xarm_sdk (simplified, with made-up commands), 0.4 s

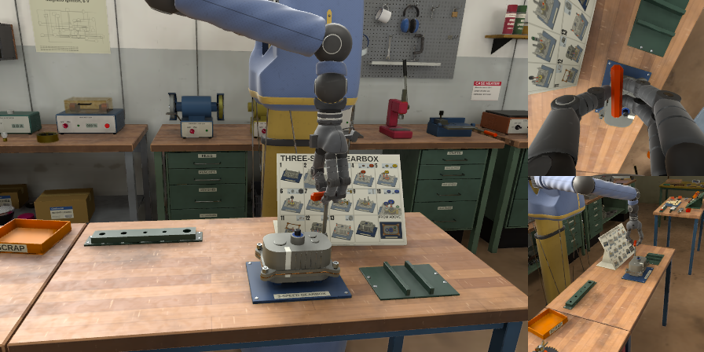R 738 -50 208, 4 3 -100, 95 30 5, 12, tips 0 -17 176, 15 17 178, -15 18 177. Base. Camera 1659 -272 552, -95 6 -31, 6 100 2
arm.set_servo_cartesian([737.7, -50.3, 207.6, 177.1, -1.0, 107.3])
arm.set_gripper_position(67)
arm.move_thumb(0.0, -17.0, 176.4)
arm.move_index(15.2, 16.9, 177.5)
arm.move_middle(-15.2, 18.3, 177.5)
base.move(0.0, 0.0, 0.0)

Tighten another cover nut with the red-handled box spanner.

arm.set_servo_cartesian([737.8, -50.8, 208.8, 176.8, -0.7, 140.8])
arm.set_gripper_position(3)
arm.move_thumb(0.0, 7.6, 164.8)
arm.move_index(15.2, 0.7, 171.3)
arm.move_middle(-15.2, -4.6, 167.5)
